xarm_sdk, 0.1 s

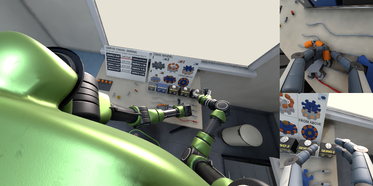R 658 -178 197, 82 21 -53, 41 -87 28, 43, tips 0 -30 145, 12 29 147, -12 29 147. L 484 -28 28, 6 65 -76, 56 -65 -51, 20, tips 0 20 145, 12 -14 145, -12 -20 146. Base. Camera 87 31 939, 38 23 -90, 52 -85 0
right.set_servo_cartesian([657.5, -177.7, 196.9, 152.0, -52.8, 48.4])
right.set_gripper_position(287)
right.move_thumb(0.0, -30.2, 145.0)
right.move_index(11.5, 29.4, 147.1)
right.move_middle(-11.5, 29.4, 147.1)
left.set_servo_cartesian([484.1, -27.6, 28.1, -145.9, -23.8, 25.1])
left.set_gripper_position(135)
left.move_thumb(0.0, 20.1, 145.0)
left.move_index(11.5, -14.0, 144.7)
left.move_middle(-11.5, -20.2, 146.5)
base.move(0.0, 0.0, 0.0)

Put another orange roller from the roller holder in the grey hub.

right.set_servo_cartesian([657.5, -177.9, 196.8, 151.9, -52.8, 48.5])
right.move_thumb(0.0, -30.5, 145.1)
right.move_index(11.5, 29.3, 147.1)
right.move_middle(-11.5, 29.3, 147.1)
left.set_servo_cartesian([484.1, -27.7, 28.1, -145.8, -23.8, 25.1])
left.set_gripper_position(166)
left.move_thumb(0.0, 21.2, 145.0)
left.move_index(11.5, -19.4, 145.4)
left.move_middle(-11.5, -20.9, 146.5)
